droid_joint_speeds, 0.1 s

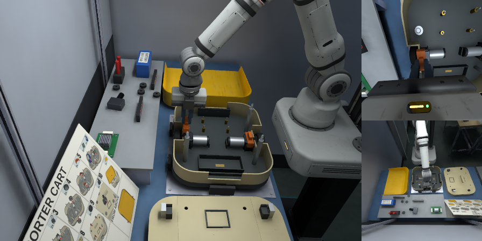R joints -9 26 116 -1 38 -82, 524 68 134, 1 -1 -100, -100 -2 -1, 11. Torso joints 577. Base. Camera 572 857 769, -3 -78 -63, -100 -1 6

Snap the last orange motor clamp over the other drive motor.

[-0.05, 0.09, 0.10, 0.00, -0.19, 0.05, 1.00, 0.001, 0.000, 0.000, 0.00]
